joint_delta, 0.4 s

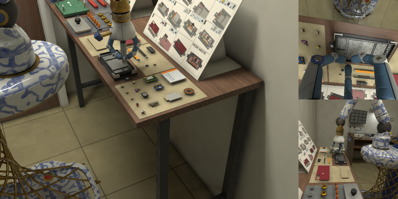R joints 2 26 -2 128 2 26 -73, 416 -23 846, 1 0 -100, 38 93 0, 16, tips 0 -15 132, 14 8 133, -14 8 132. Torso joints 526. Base. Camera 36 -980 1436, 36 72 -60, 89 -45 -2

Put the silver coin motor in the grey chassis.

R617518491490507493425492t500503498i494498497m505497497 B500500500
